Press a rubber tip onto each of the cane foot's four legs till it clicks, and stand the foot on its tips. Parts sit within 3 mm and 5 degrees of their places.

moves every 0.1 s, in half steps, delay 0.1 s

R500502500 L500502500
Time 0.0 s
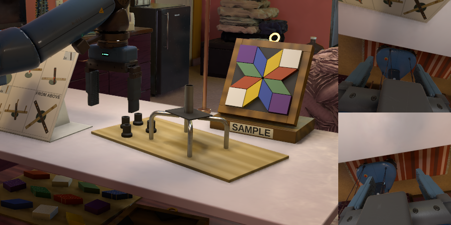C515 R472578540500600500587500450094e415544488 L386578598500600500587500450094e328543547

B502498500
B506492500
B513484500
B520475500
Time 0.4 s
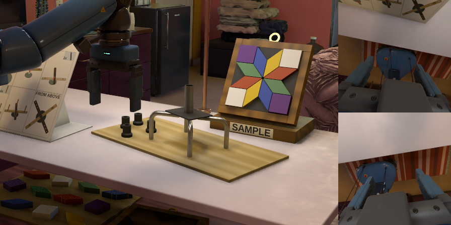C515 R475577541501600500587499450094e420544489 L389578598501600500587499450094e332543548

B525469500
B529463500
B532460500
B534458500
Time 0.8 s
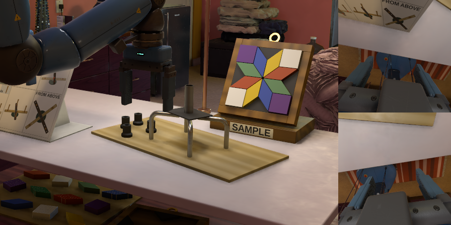C515 R496578544500600500587500450094e440544492 L410578601500600500587500450094e352543551

B534457500
B533458500
B531461500
B528465499
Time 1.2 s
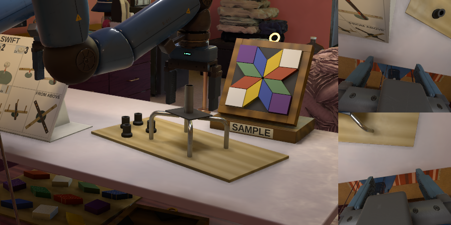C515 R519578547500600500587500450094e463544495 L434578605500600500587500450094e376543554

B524470499
B519476500
B513483500
B507491500
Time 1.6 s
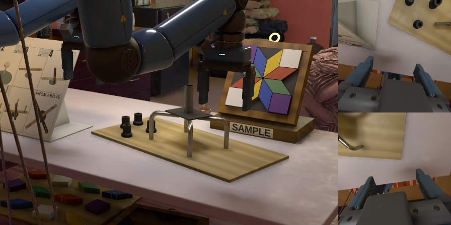C515 R534578549500600500586500450094e477544497 L448578607500600500586500450094e390543556

hold
hold
hold
hold
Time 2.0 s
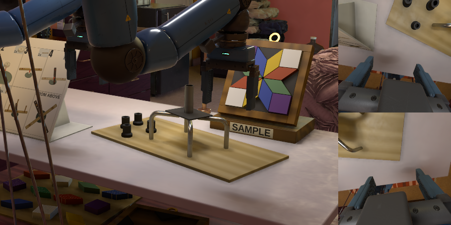C515 R534578549500600500586500450094e478544497 L448578607500600500586500450094e391543556

hold
hold
R497500517500508500500 L508504502503506495460
R488496532503516499500 L512504507509514489460
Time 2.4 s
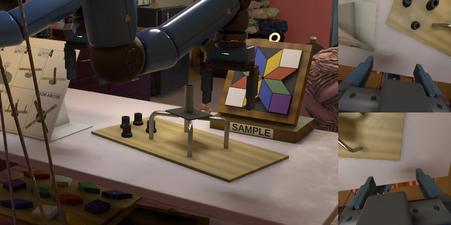C515 R534578551500600500585500448094e478544498 L449578607501600501586499448094e390543556

R480494549503524499500 L516504512512522484460
R477494561502530501500 L522504513514526480500
R477494568501532503500 L527504517515528479500
R479496566501532505500 L528506515517528480460
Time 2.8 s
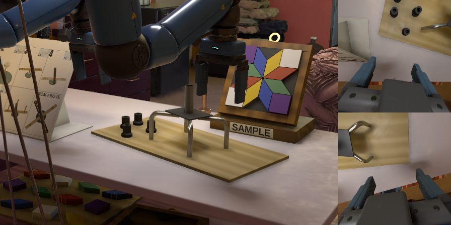C515 R529576563500600501572501431094e481543504 L454579610516598509574494433068e387544553

R480498565501532505500 L529506513517528480460
R478498564499532506500 L529504513515528479460
R475498564498532508500 L527504514515528479461
R475498564498532508500 L525504513515528479500
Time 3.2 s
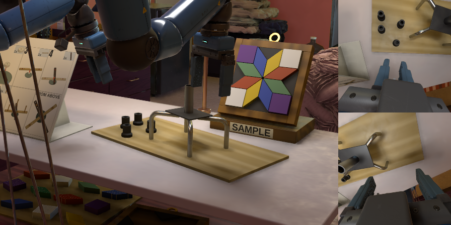C515 R524575578495600501553503415094e485540513 L460579613534593515556493418011e384545551

R477500565495530509500 L526504511515528479500
R477502565492530509500 L528502512515528479500
R477502565493532508500 L528502512515528479500
R477500561494530506500 L526504511515526479500
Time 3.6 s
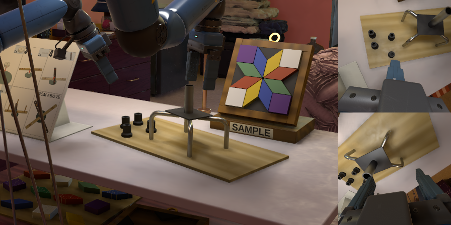C515 R519575592489599497531501405094e488535525 L466579616552584516536496407000e381545549

R483500548497524505500 L519504507512520484500
R489500530501516503500 L510502503509512489500
R494502513 L504500500
L503502499501502498500
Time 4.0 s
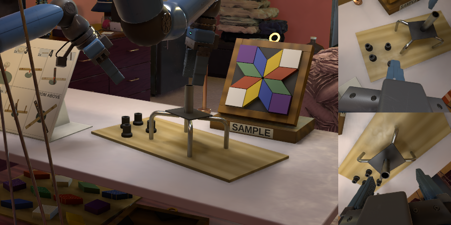C515 R516575600486599497519500402094e489532531 L469580617560578516526500404000e380545549

R500502500500500500500
L500502500
hold
hold
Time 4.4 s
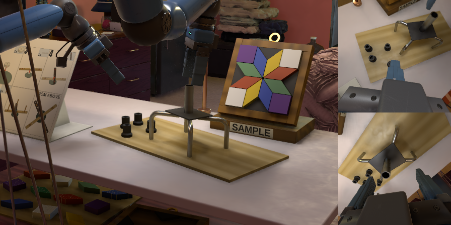C515 R516575600486599497519500402094e489532531 L469580617561578516526500403000e380545549

hold
L498504499
R498504499
L498504499
R500502500
